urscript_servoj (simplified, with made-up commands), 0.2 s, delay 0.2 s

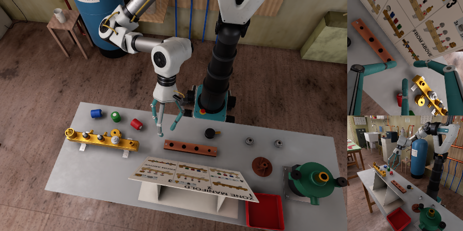R joints 31 48 -44 136 37 -100 126, 515 -212 187, 42 0 -91, 37 -91 17, 46, tips 0 -29 200, 25 15 200, -25 15 199. Torso joints 471. Base. Camera 825 -108 947, -44 -9 -89, -18 98 -2
servoj([0.5328, 0.8373, -0.7716, 2.3738, 0.6436, -1.7437, 2.2050])
rq_move(188)
set_thumb([0.000, -0.029, 0.200])
set_index([0.025, 0.015, 0.200])
set_middle([-0.025, 0.015, 0.199])
set_torso([0.471])
set_base([0.000, 0.000, 0.0000])

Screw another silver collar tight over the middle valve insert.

servoj([0.6165, 0.6617, -0.9634, 2.4127, 0.5663, -1.8015, 2.0744])
set_middle([-0.026, 0.015, 0.199])
set_base([0.000, 0.000, 0.0001])
